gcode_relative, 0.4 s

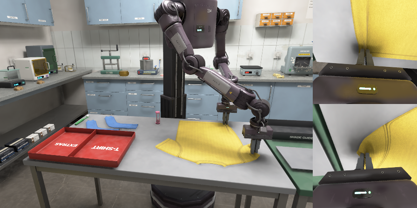R 557 -115 15, 0 0 -100, -74 -67 0, 4. L 289 61 15, 0 -1 -100, -74 -67 0, 4. Base. Camera 903 -929 509, -76 57 -32, 61 79 -2

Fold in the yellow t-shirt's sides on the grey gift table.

T1 G91 G1 X-1.2 Y-1.0 Z15.9 A0.0 B0.0 C0.0 S5.3
T2 G91 G1 X0.5 Y0.0 Z7.5 A0.0 B0.0 C0.0 S3.9
